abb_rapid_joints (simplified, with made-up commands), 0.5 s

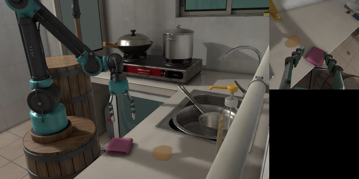R joints -79 -1 139 -43 84 -96, 452 297 302, 68 -2 -73, -5 -100 -1, 70. Camera 1302 183 744, -92 18 -35, 21 98 -5
MoveAbsJ [-78.9,-1.3,138.9,-42.6,83.8,-95.6], v10, fine, tool0;
g_MoveTo 70.2;

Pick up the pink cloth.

MoveAbsJ [-77.0,-3.0,138.5,-41.8,85.7,-94.5], v60, fine, tool0;
